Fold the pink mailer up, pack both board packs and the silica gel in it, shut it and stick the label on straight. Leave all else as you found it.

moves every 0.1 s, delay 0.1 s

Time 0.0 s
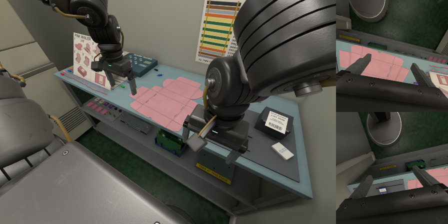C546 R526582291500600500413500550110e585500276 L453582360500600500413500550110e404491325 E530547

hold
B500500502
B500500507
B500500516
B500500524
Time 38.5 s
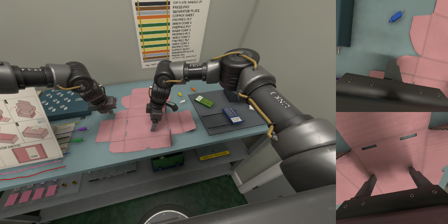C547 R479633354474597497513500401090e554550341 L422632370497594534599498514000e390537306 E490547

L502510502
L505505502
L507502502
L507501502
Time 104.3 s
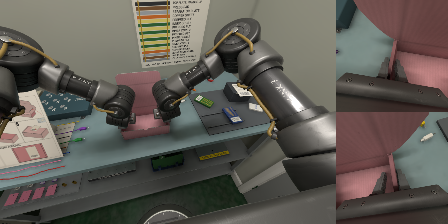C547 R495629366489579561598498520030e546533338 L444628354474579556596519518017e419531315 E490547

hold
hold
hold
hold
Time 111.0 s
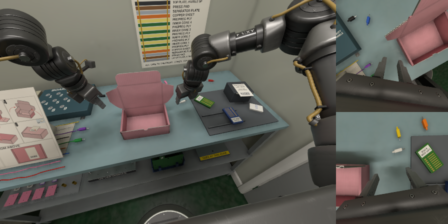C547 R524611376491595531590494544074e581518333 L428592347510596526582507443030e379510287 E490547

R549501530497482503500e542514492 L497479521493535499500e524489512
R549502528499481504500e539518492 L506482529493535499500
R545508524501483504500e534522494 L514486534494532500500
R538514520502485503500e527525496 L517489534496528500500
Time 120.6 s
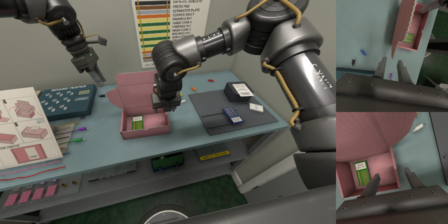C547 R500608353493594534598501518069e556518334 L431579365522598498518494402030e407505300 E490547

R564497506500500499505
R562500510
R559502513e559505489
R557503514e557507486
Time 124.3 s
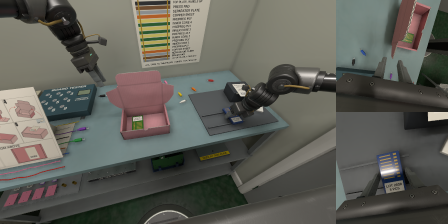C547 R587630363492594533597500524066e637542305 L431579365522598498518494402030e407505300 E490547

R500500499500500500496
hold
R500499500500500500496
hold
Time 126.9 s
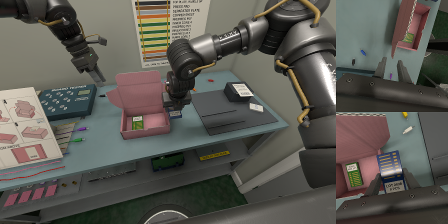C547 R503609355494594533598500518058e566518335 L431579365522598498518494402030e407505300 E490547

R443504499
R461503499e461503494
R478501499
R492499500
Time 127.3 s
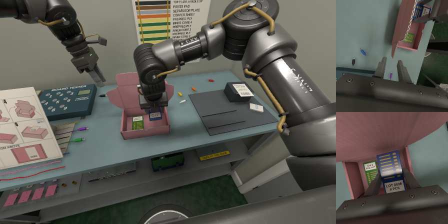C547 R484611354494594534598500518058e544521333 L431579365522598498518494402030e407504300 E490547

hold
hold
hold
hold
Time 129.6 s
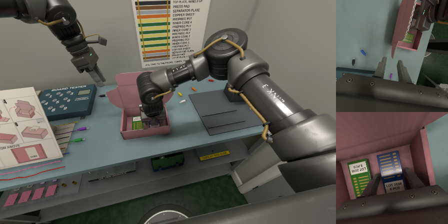C547 R482632354494594534598500518069e539537336 L431579365522598498518494402030e407504300 E490547

R507444500
R517450499
R533465500
R547481501
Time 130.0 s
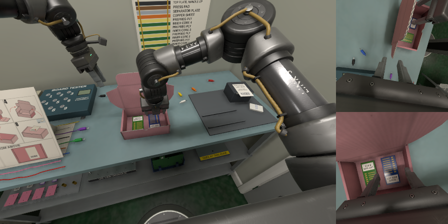C547 R487612355494594534598500518069e544523335 L431579365522598498518494402030e407505300 E490547

R556492501
R558494501
R557495501e555494496
R556495502500501499517
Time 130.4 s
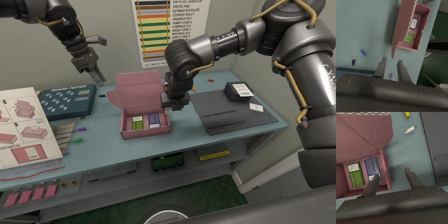C547 R508608355493594534598501518069e564519335 L431579365522598498518494402030e407505300 E490547

R556497511500505500500
R557499521500508500500
R559501527501510500500
R558502527501510500500e545506487
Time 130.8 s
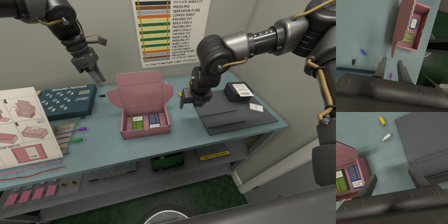C547 R530607360496594534599501511086e587519332 L431579365522598498518494402030e407505300 E490547

R559502525501511500500
R559501522501510500500
R560502520501510499500
R562503519500510499500
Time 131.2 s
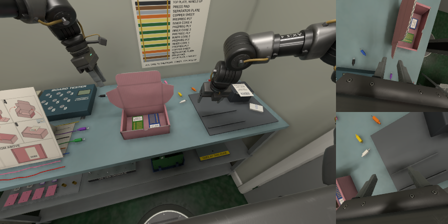C547 R554608370500593536600501497086e605522326 L431579365522598498518494402030e407505300 E490547

R562504517500510500500e536509480
R561504515500509500500e534509479
R561504513501509500500e531509479
R562503511500509500500
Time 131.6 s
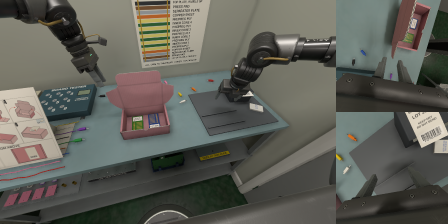C547 R578610376505593535599501484086e619526318 L431579365522598498518494402030e407505300 E490547

R563502510500509500500
R563502508500509500500
R564502505500509499500
R561503503499509499500
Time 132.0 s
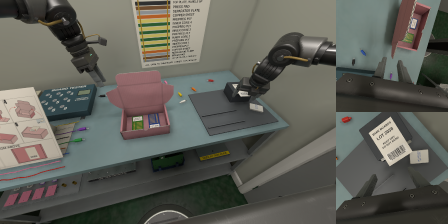C547 R603611380509594534596501472086e630531310 L431579365522598498518494402030e407505300 E490547

R557508502499508500500
R549513501499507500500
R535512499500505500500
R520506500500503499500
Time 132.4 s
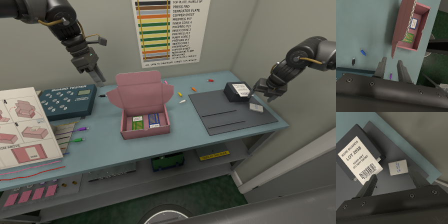C547 R624614381511594532593501463087e637536304 L431579365522598498518494402030e407505300 E490547

R511506500
hold
hold
hold
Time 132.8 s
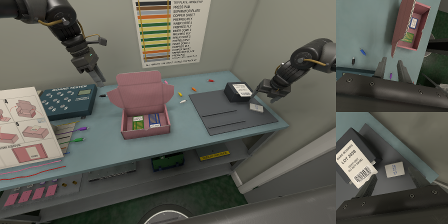C547 R627615381512594532592501462087e639537303 L431580365522598498518494402030e407505300 E490547

hold
R506523501
R508540502498501497500e497519508
R510551501e496524510
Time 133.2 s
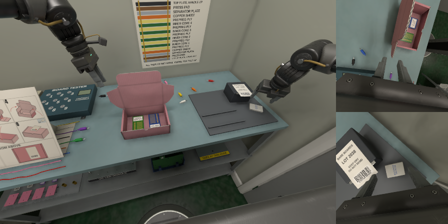C547 R628615382511593535592503462085e640538304 L431579365522597499518494402030e408505302 E490547

R511560501e493524513 L504503507499500501500
R505509510498500500500 B500500500
L505504510
hold
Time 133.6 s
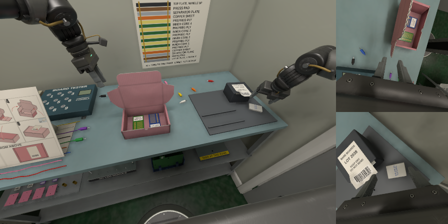C547 R628616382505592539593510464086e642541300 L431580365522598498518494402030e408505301 E490547

R503509504
hold
R502509503
R502508503
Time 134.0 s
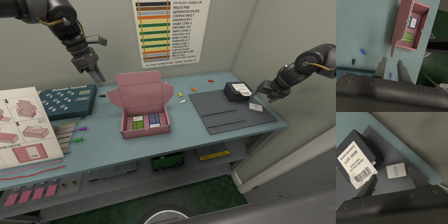C547 R628616383507592538593508464085e642541301 L431579365522598498518494402030e408505301 E490547

R502508502
R502507502
R502506501
R502505501
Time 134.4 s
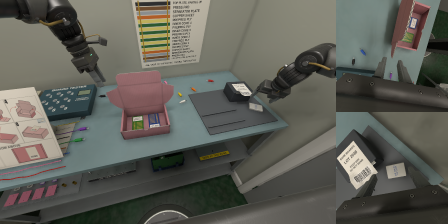C547 R628616383507592538593508463086e642541300 L431579365522598498518494402030e408505301 E490547

R501504499499501497500
R500500495500502496500
R498498490501502494500
R496498485502501493500
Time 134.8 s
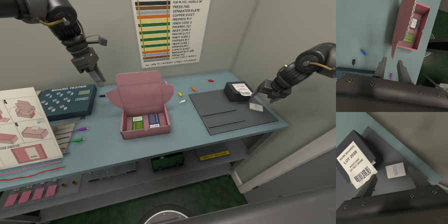C547 R628615381510592538592505462086e642540299 L431580365522598498518494402030e407505300 E490547

R494498483503500493500
R494502483503501494500
R496504487502501496500
R498504493
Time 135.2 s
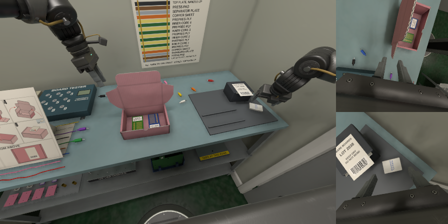C547 R626615375519589542592499461086e644541296 L431579365521598498518494402030e408505300 E490547

R500502498500500499500
hold
hold
R501514506501499501500
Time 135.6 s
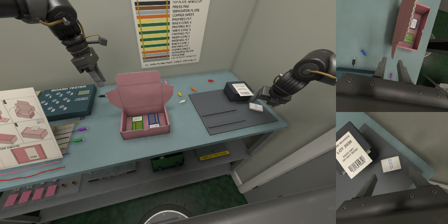C547 R625616374520588542592498461086e644542295 L431579365521598498518494402030e407505300 E490547

R503529512501498502500
R506536516e495510510
R506530516e493506512
R504521512
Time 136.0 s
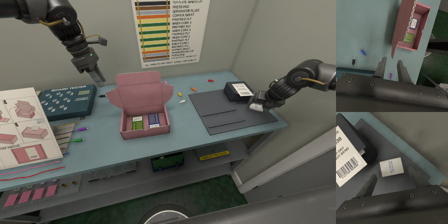C547 R627627378518589543593500462086e643545297 L431580365521598498518494402030e407505300 E490547

R502513507
R501506503
hold
hold
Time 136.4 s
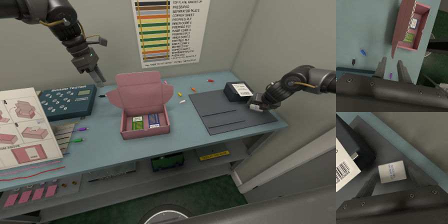C547 R628631381518588543593500462086e641546300 L431580365521598498518494402030e407505300 E490547

R500500500500500500496
hold
R500500500500500500496
hold
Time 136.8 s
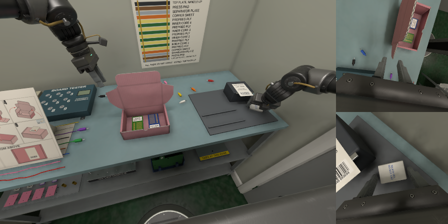C547 R628632381518588543593500462078e641546300 L431580365521598498518494402030e407505300 E490547

R500500500500500500496
hold
R500499499500500500496
hold
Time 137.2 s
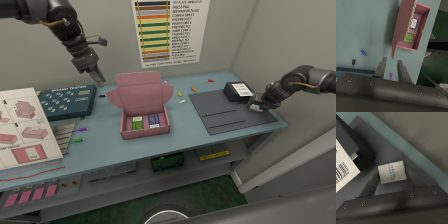C547 R628632381518589543593500462071e641546300 L431580365521598498518494402030e407505300 E490547

R500500500500500500496
R500500500
R500500500500500500496
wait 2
R494480487
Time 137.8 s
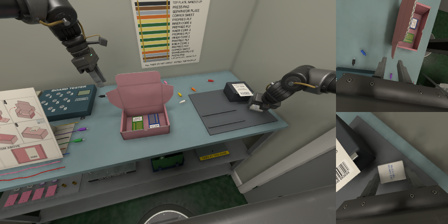C547 R628631381518588543593500462069e641546300 L431580365521598498518494402030e407505300 E490547

R489459474
R485443470501499500500
R481443475
R465457488501496499500e495481504
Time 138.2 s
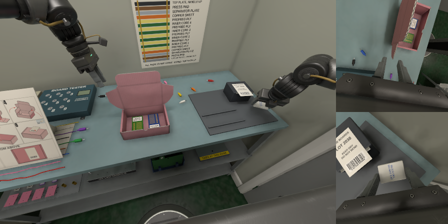C547 R624616372517588544593500463069e645543294 L431580365521598498518494402030e407505301 E490547

R448475499501493499500e484477520
R436487504502491499500
R433492503502490499500
R432494500502490499500
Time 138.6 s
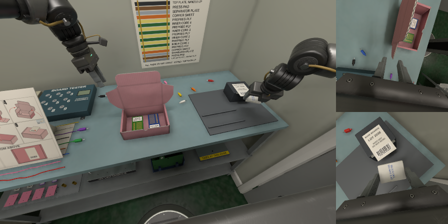C547 R604606371514587548596500472069e641535299 L431580365521598498518494402030e407505300 E490547

R433495498501490500500e464479534
R433497495501490501500e460475532
R434498493500490500500e459476530
R433499491500489500500e455482530
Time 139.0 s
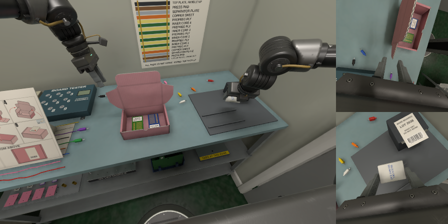C547 R577605370508586551599500485069e627528312 L431580365521598498518494402030e407505300 E490547

R433500488499489500500e453486529
R434501486499490501500e451489527
R436502484499490501500e449491524
R436504481498490500500e447492522
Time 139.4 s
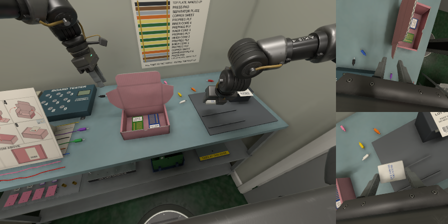C547 R551605365501586551600500499069e608521324 L431580365521598498518494402030e407505300 E490547

R437505479498489500500e444491518
R436505478497490500500e438483512
R437505479497491500500e438486509
R436505484498494500500e436493507
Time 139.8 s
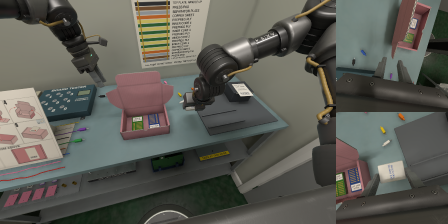C547 R526607357494588548599499513069e585517331 L431580365521598498518494402030e407505300 E490547

R436505491499496501500e437501505
R435506496
R436505498
R440505498
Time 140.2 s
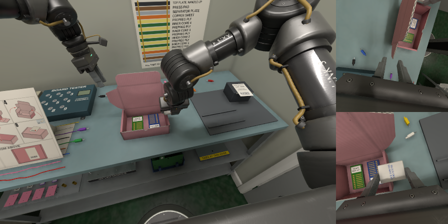C547 R501609354492589546598500518069e559516333 L431580365521598498518494402030e407505300 E490547

R447503499
R463503499
R478501499
hold
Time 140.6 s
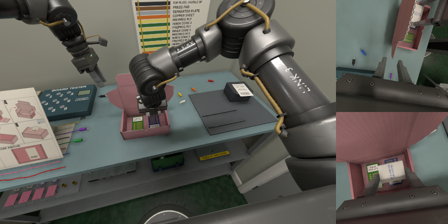C547 R482611353492588546598500518069e540519332 L431580365522598498518494402030e408505300 E490547

R498500500
hold
hold
hold
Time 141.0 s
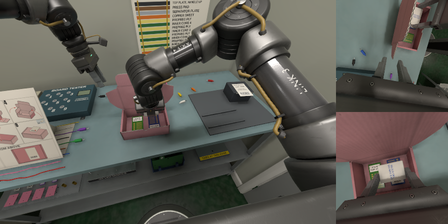C547 R480611353491588546598500518069e538520331 L431580365521598498518494402030e407505300 E490547

R501511500500500500505
R501522500e493512502
R500533500e491520504
R499534500e492524505
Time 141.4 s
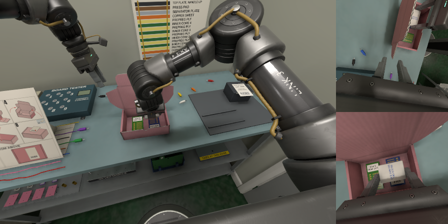C547 R480616353491588546598500518069e537523332 L431580365521598498518494402030e407505300 E490547

R500531499
R500523499
R501515500
R501509500
